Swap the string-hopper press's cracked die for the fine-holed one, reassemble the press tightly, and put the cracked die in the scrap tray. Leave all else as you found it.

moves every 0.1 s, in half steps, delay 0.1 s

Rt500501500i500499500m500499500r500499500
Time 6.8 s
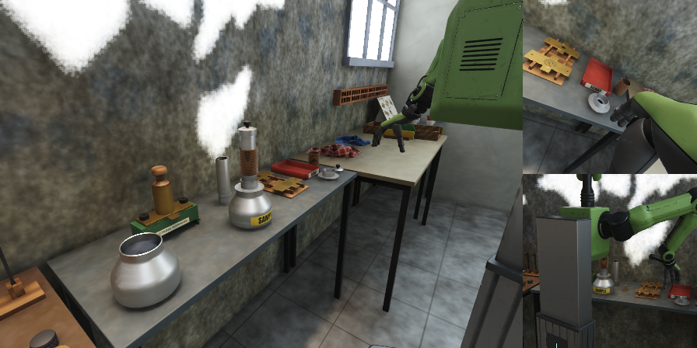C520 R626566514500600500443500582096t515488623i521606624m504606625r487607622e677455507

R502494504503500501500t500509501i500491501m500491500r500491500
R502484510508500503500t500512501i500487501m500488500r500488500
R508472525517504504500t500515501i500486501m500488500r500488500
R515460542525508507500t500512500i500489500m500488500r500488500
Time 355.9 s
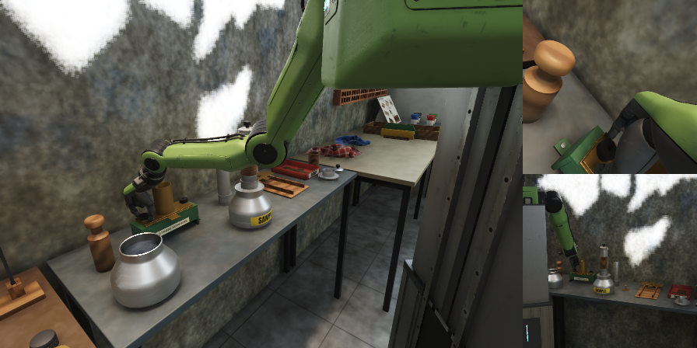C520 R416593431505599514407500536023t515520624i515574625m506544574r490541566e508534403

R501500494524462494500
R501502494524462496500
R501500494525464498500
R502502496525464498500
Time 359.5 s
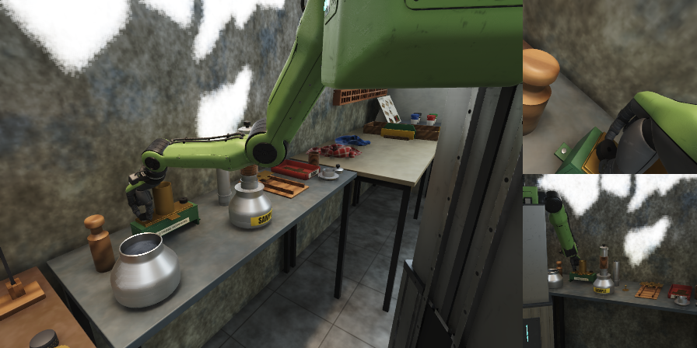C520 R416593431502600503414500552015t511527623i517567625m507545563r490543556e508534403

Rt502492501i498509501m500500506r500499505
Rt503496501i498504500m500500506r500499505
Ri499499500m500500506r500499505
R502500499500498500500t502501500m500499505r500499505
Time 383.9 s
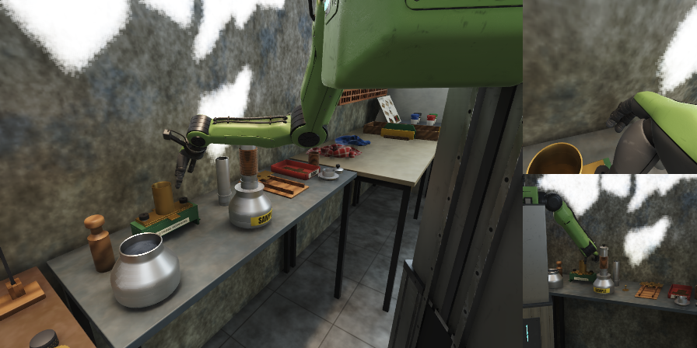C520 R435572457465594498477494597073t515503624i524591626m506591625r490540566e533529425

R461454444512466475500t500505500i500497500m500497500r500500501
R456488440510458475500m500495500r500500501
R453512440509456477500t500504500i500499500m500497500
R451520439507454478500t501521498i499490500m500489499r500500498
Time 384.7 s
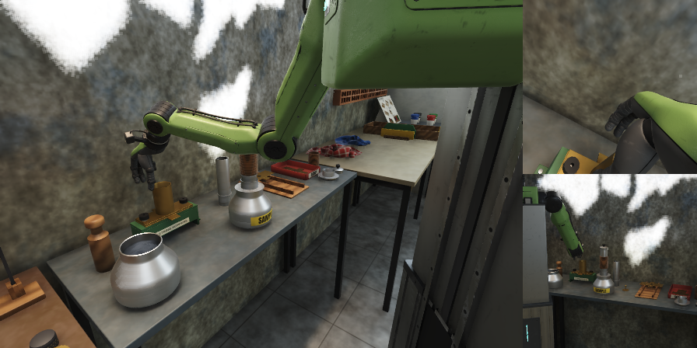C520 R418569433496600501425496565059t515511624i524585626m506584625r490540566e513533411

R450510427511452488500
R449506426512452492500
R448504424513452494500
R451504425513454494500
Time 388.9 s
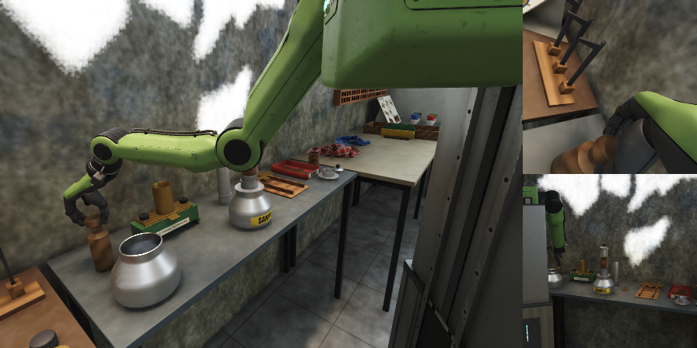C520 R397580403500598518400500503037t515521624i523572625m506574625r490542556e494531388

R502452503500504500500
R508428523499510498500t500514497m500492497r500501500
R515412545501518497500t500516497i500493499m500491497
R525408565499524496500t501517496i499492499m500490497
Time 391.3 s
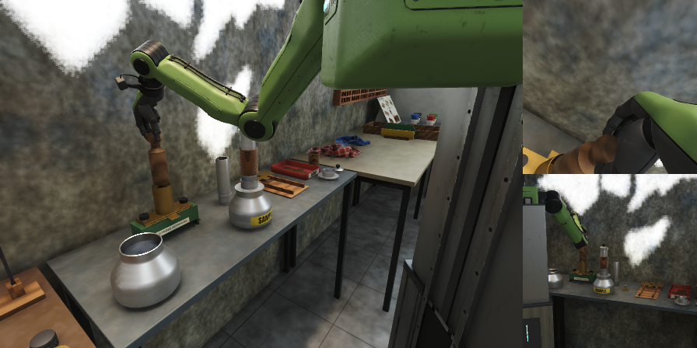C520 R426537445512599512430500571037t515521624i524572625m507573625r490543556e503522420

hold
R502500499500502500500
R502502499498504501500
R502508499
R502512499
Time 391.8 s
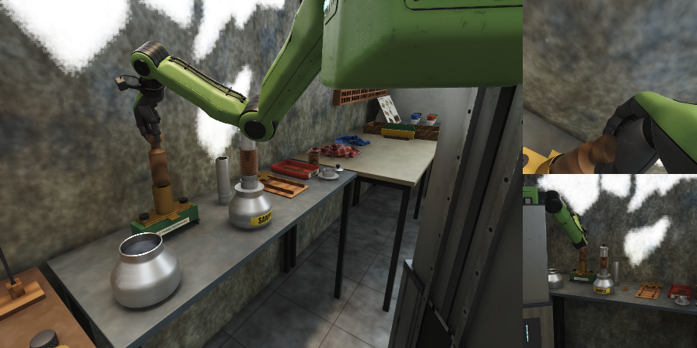C520 R426538445512599511431501573037t515521624i524572625m507573625r490543556e503523420

R500512500
R500510500
R499506498500500500500
hold
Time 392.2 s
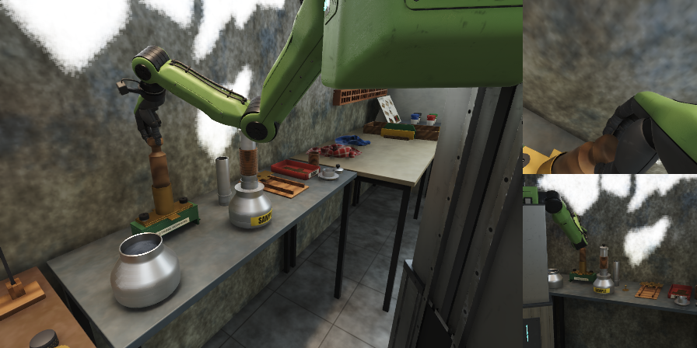C520 R426540445512599510431501573037t515521624i524572625m507573625r490543556e504523420

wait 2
Rt502527493i499488497m499485495
Rt503534489i499484496m499481493
R502504499t503534488
R502510499t503535487i498483495m499480492
R500522500500498500500
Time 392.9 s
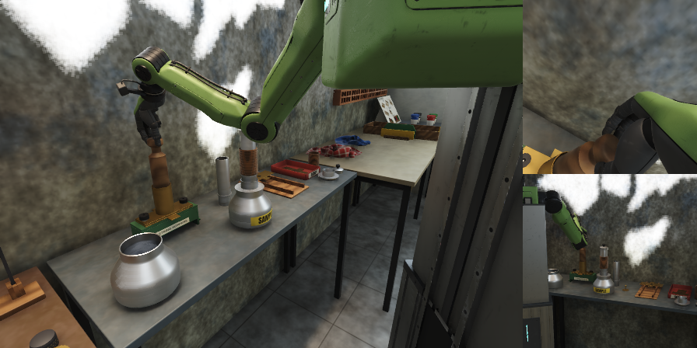C520 R426540444512599510431500572035t515523624i525571625m506573625r490543556e504523419

R500538500499496498500
R501550502499496498500
R502556503499496498500
R502558503499494498500
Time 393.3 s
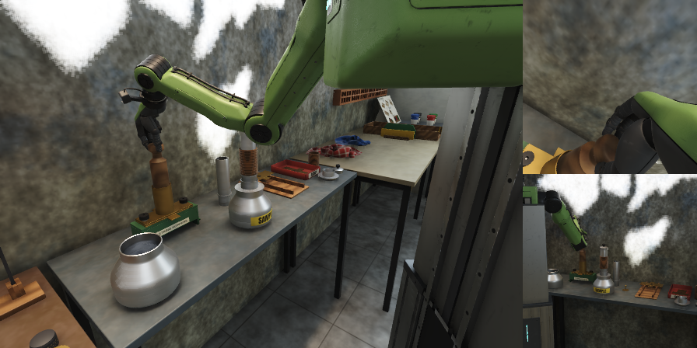C520 R426547444511599511429500571035t515522624i524571625m505573624r490543556e507525419

R501558502499494498500
R501558502499494498500
R501558502499494498500
R502558503500494500500
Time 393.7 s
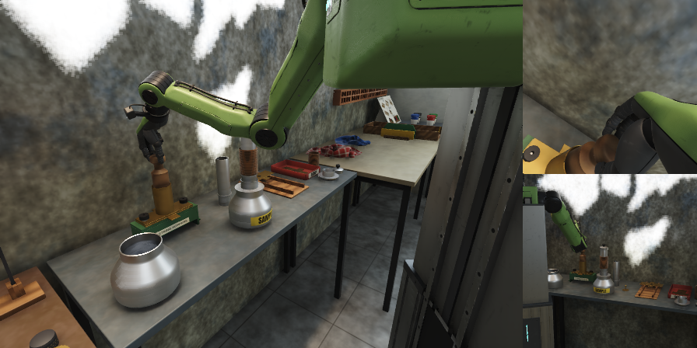C520 R426554444511599511426501568035t515522624i524570625m505573624r490543556e509527417

R502552503500494500500
R502546503499496498500
R502536503499496498500
R502528503
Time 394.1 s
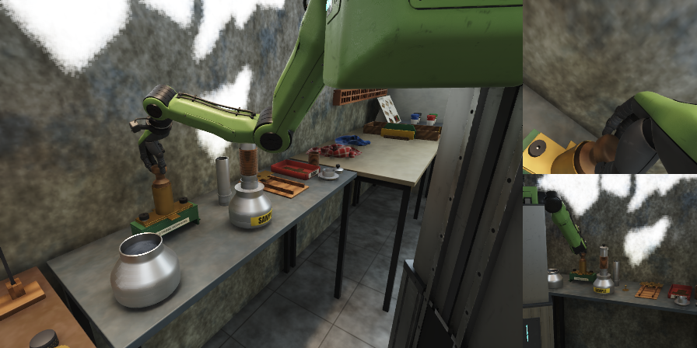C520 R426562444511599512424501565035t515522624i524570625m505573624r490543556e511529416

R502520503
hold
hold
R501508502
R500500500499502498500t502527492i498488497m501485495
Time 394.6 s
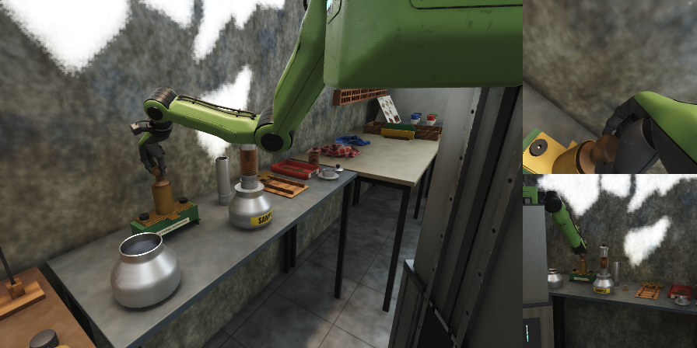C520 R426563444510599512424500564035t515522624i524570625m505573624r490543556e512529416

Rt501509498i499496499m500495499
R500500500t500499500i500501500m500501500
Rt500499500i500502500m499502500
Rt500498500i500503500m500503500
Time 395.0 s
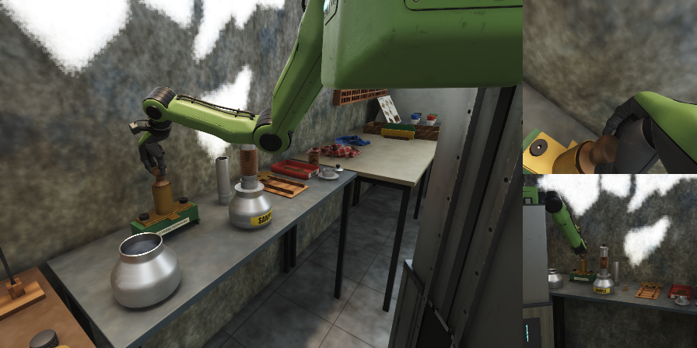C520 R426562444511599511424501565037t515520624i524571625m505573625r490543556e511529416

Rt500497500i500504500m500504500
Rt500487500i500512500m501512500r500498504
Rt500489500m501509500r500499505
Rt500493500r500499505
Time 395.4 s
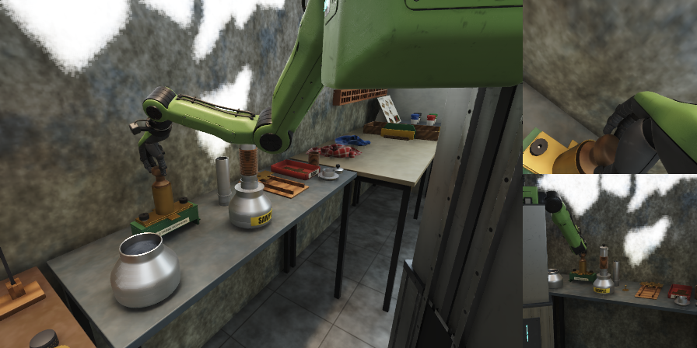C520 R426562444511599511424501565049t515515624i524578625m505580625r490542557e511529416

Rr500499505
Rm501500501r500499505
Rr500499504
hold
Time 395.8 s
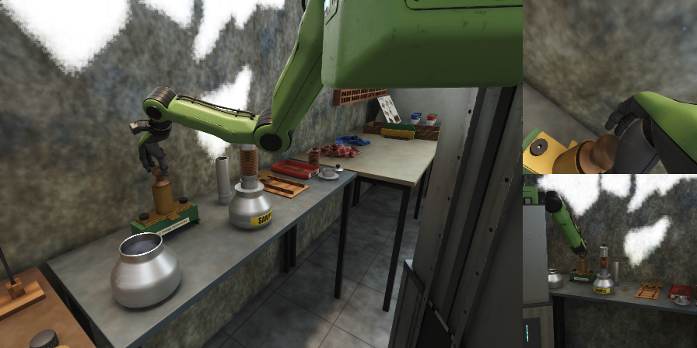C520 R426562444511599511424501565062t515508624i524585625m506585625r490541564e511529416

R500498500i499500501
R500496500
R500496500
hold
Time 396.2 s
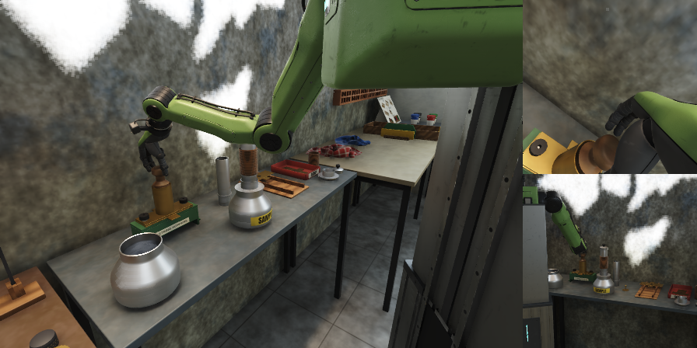C520 R426562444511599511424501565062t515508624i523585626m506585626r490540566e511529416

hold
R498490501t500496501i500504500m500504500
R498478501502500499500t500488501i500513500m500512500
R500454500502502499500t500481499i500520499m500520500
R507432496503504498500
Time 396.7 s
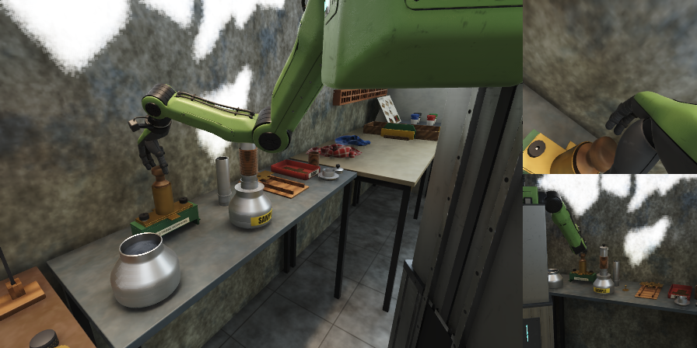C520 R425560444511599512424501565072t515503625i523590626m506590626r490540566e511529416

R523412485504506499500
R539408472504506499500
R544426472502506499500i500501500
R536448479502504499500
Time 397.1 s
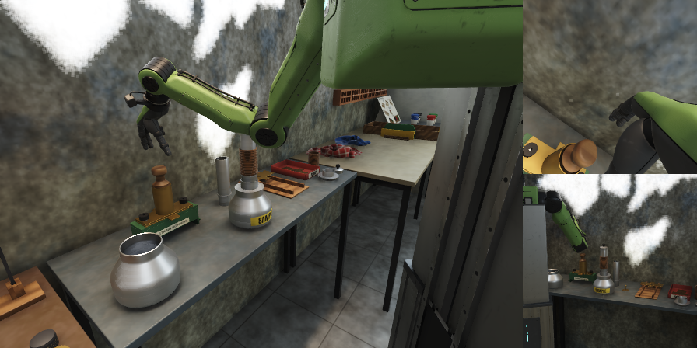C520 R430543441512598514426499568096t515489623i523605624m507606626r490540566e510526419

R525468486502504499500
R515482490
R507492496
hold
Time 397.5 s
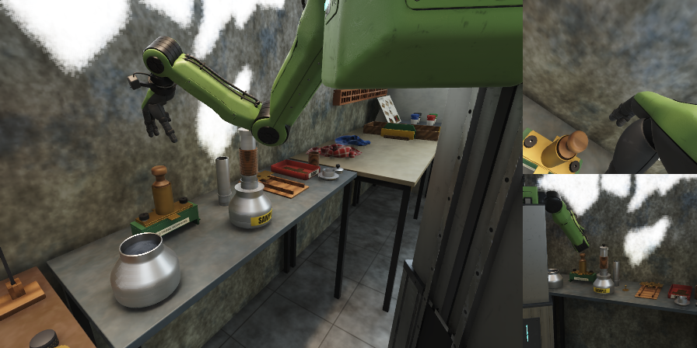C520 R436535438513598515428499570096t515488623i524606624m506606626r490540566e510526421

hold
hold
hold
hold
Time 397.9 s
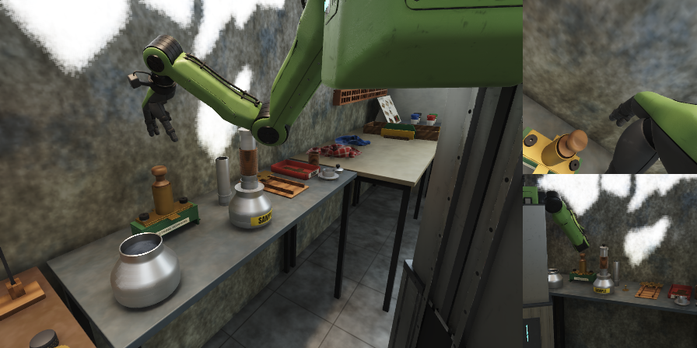C520 R436535438513598515428499570096t515488623i524606624m506606626r490540566e510526421

R499500498
hold
hold
hold
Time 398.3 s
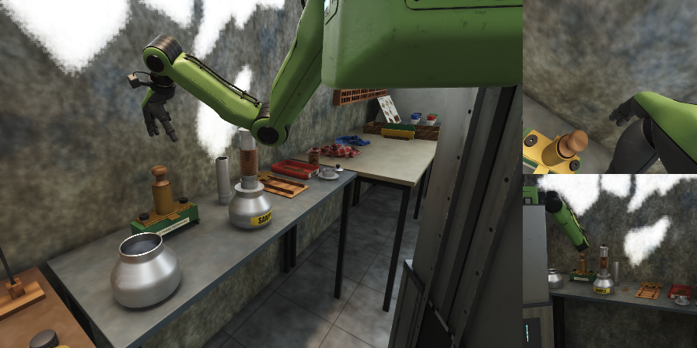C520 R436535438513598515428499570096t515488623i524606624m506606626r490540566e510526421

done
